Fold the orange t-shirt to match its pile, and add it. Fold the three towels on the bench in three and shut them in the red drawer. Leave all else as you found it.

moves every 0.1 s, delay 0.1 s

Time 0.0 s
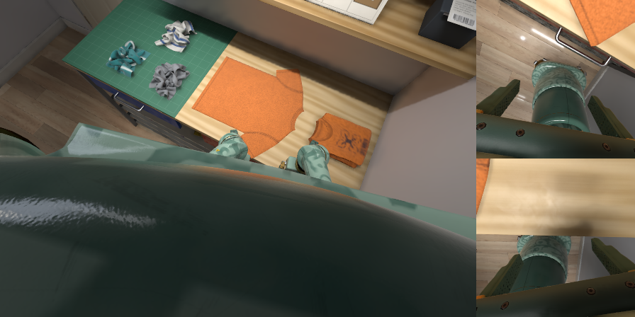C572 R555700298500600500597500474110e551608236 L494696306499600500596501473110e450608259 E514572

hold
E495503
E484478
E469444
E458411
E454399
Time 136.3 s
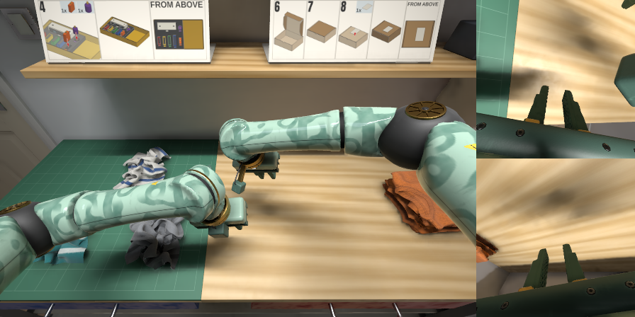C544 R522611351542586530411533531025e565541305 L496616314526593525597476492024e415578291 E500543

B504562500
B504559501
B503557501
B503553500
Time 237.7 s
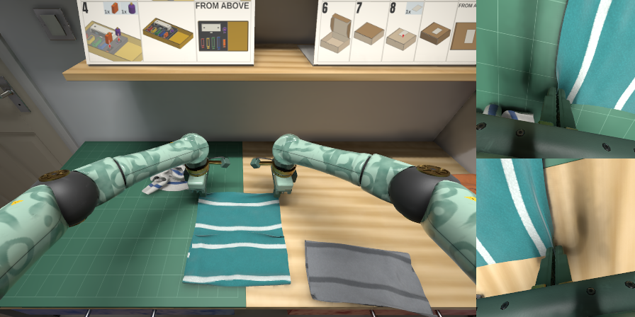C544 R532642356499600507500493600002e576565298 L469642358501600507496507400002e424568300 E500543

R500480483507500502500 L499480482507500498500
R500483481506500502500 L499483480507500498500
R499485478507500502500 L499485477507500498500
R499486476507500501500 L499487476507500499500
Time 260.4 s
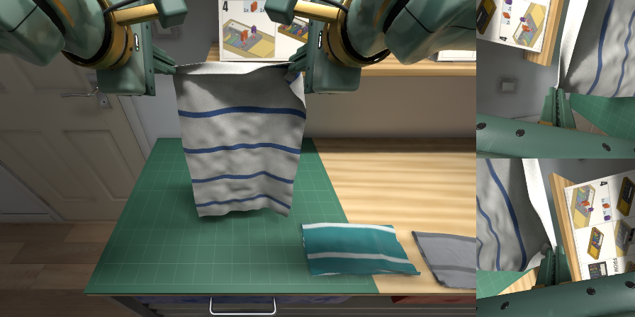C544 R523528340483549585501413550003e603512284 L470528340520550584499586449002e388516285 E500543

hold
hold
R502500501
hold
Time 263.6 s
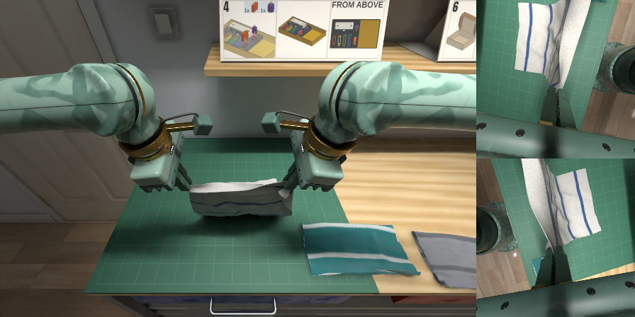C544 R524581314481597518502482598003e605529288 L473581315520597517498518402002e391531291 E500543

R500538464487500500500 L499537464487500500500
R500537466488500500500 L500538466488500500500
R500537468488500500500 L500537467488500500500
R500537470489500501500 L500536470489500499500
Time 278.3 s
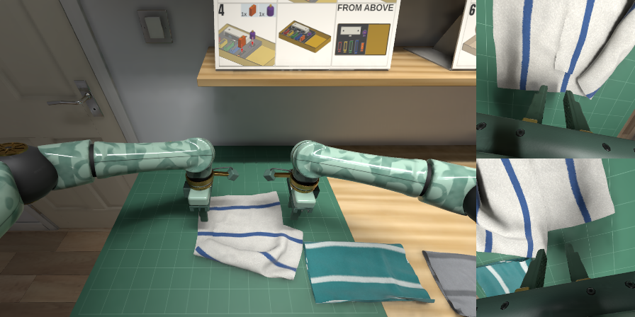C544 R540632331500600500506500600031e597561291 L475631331499600490498490401027e415555302 E500543

R507503486499513500500 L512504492505500499500
R507503486499513500500 L511504492504500500500
R506503488500512500500 L510503493503500500500
R505502489500510500500 L509503494503500500500
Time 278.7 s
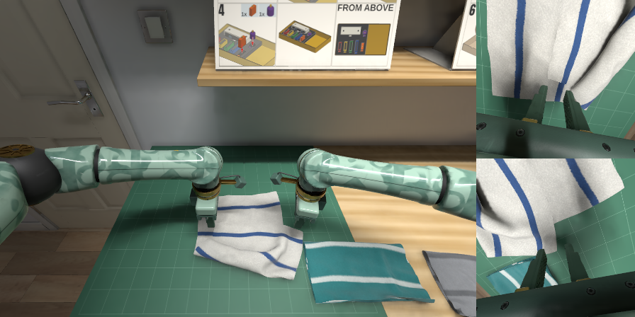C544 R543633326500600500525500597031e602561288 L481633328500600496498496400027e417556302 E500543

R504501491500508499500 L506502495503500500500
R503501494499506499500 L504501496
hold
R501500499 L501500499
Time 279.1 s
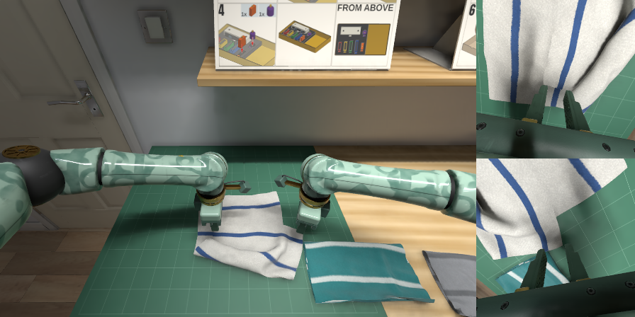C544 R544634323501600499536500593031e604561286 L483634326500600500499500400027e418557302 E500543

hold
hold
R500506499 L500506500
R500513499501500501500 L501512501501500500500
R500516499 L501515501
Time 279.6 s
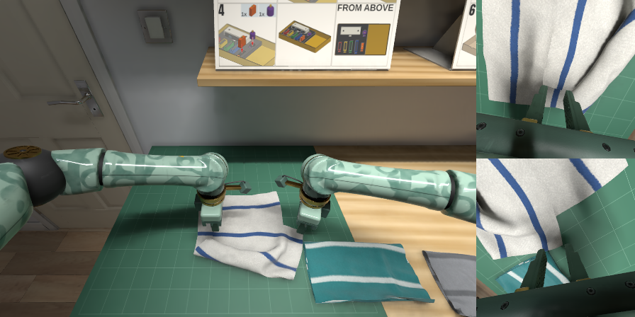C544 R544635323501600499535501594031e604562286 L483635326500600500499500400027e418558302 E500543

R500515500 L502514501
R500515499 L501514500
R500514499 L501514500
R500509499 L501509500
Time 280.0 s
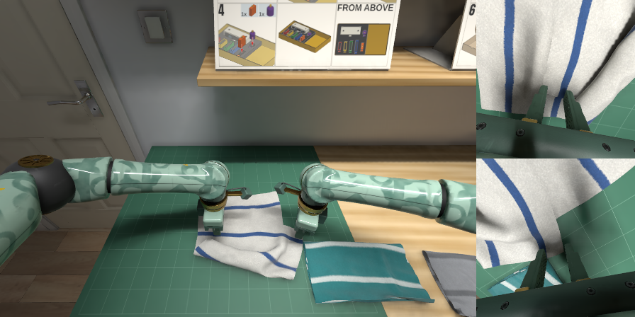C544 R544642322500600500536500593031e603566285 L484642327500600500499500400027e420562302 E500543

hold
hold
hold
R500500500
R500501500 L500501499
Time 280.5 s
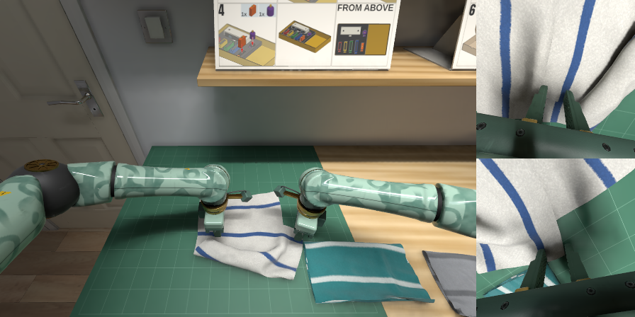C544 R544644322500600500535500594031e603567285 L484644327500600500499500400027e421563301 E500543

R500502499 L500502499
R500502499 L500502500
L500502500
R500502500 L500503499
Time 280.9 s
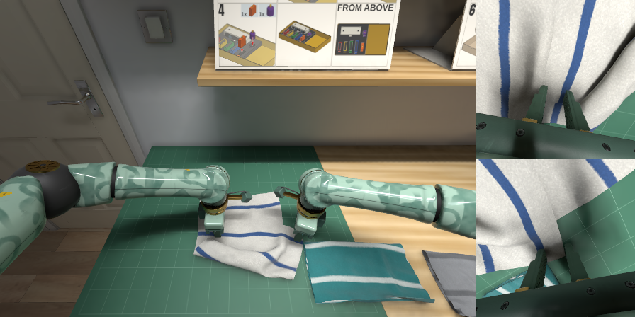C544 R544645322500600500535500594031e603567285 L484645327500600500499500400027e421564301 E500543

R500502500
R500502500 L500503499
R500502500
hold
hold
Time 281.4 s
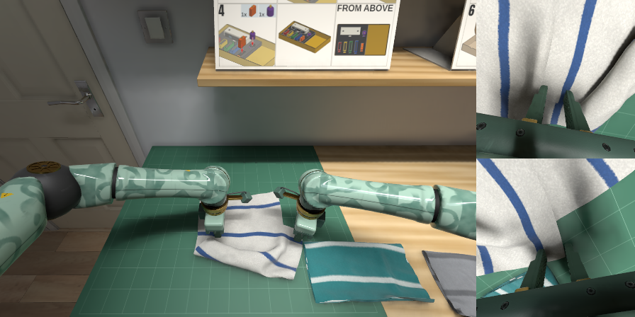C543 R544646323500600500535500594030e602568285 L484645327500600501499501400027e421564301 E500543

R500502500501500500495 L500503499500500500495
hold
L500502499500500500495
R501502501500501500495
L499502500499500500495
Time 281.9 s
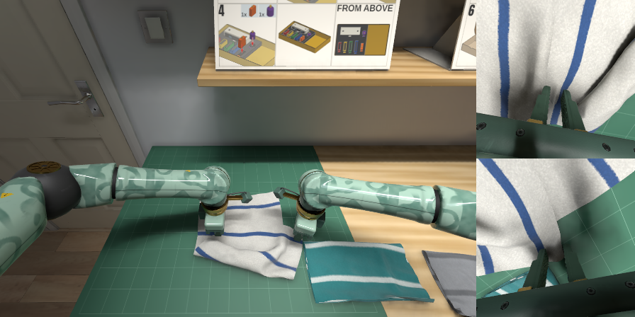C543 R544646322500600500535500594026e603568285 L484645327500600501498501400019e421564301 E500543

R501502501501500500495
R501501501 L500502500500500500496
R501501501501500500495
R501502501 L499503499500500500497
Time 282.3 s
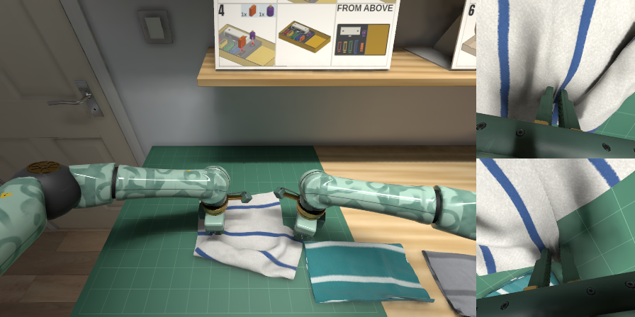C543 R544646322499600500536500593016e603568285 L484645327500600501498501400010e421564301 E500543

R501502501500500500497
L499502500499500500497
R501502502501500499497
L500503500500500500500
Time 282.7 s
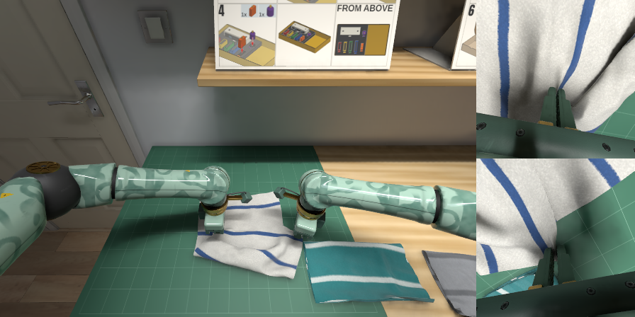C543 R544646322499600500536501593008e603568285 L484645327500600501498501400002e421564301 E500543

R501502501500500500497
R501502501500500500500
L500502500500500500504
R501502501501500500504
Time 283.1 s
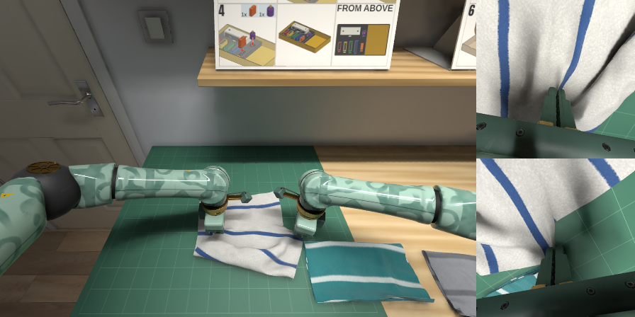C543 R544646322499600500536500593002e603568285 L484645327500600501498501400003e421564301 E500543

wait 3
L499503500
hold
hold
L500502500
hold
hold
R501495501500499500500 L499496499
R500488501501498500500 L497489497499500499500
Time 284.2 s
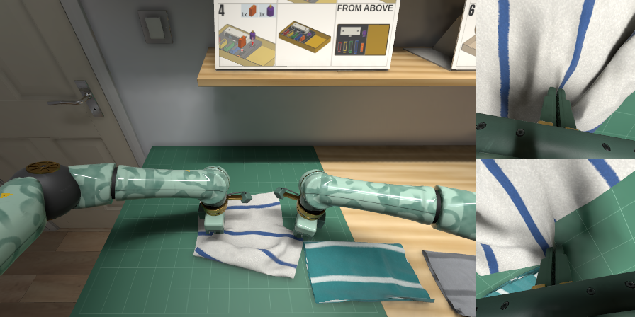C543 R544646322499600500536500593002e603568285 L484645327500600501498501400003e421564301 E500543

R498480499501496501500 L496481495499500498500
R496475497501495501500 L495476492499500498500
R495475495500495502500 L494476489499500498500
R494478494500494502500 L492479488499500498500
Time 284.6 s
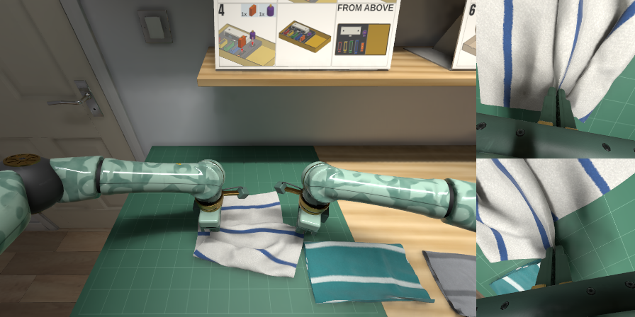C543 R543637322498600502530499595002e605564285 L482637324503600500498500400003e416560301 E500543

R492480490500494502500 L490481485499500498500
R490480486500494502500 L489481482499500498500
R489482482500494502500 L489482479500500498500
R489484480500494502500 L489484477500500498500
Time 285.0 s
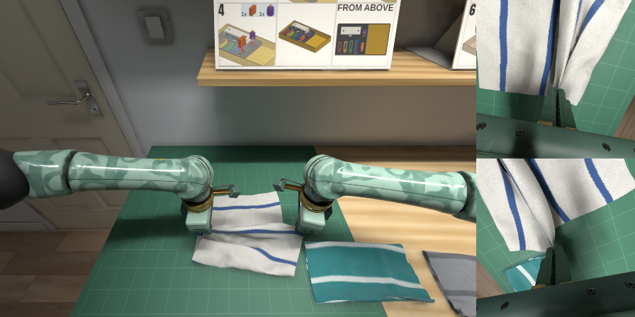C544 R539628317494600502522500598002e607560285 L478629318506600500498500400003e408555300 E500543

R489487479500493502500 L489487475499500498500
R490490478500494502500 L490490475499500498500
R492494476499494503500 L492494474498500498500
R495497476497495503500 L494497474496500498500
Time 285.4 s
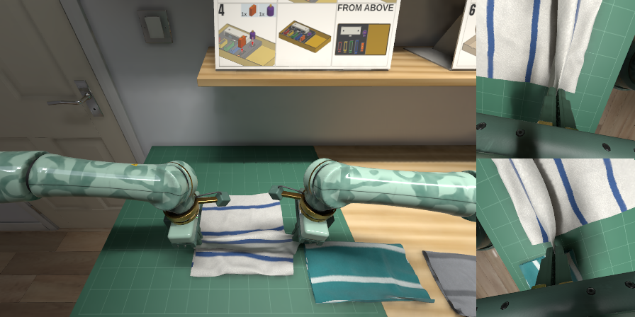C544 R535623307491600501512500599002e609558284 L473623306510599499498499400003e398552295 E500543

R496499475494496503500 L495499472494500497500
R496500473493496503500 L495499471493500497500
R496500472493496503500 L496499470492500497500
R498499472493497503500 L497500470492499497500
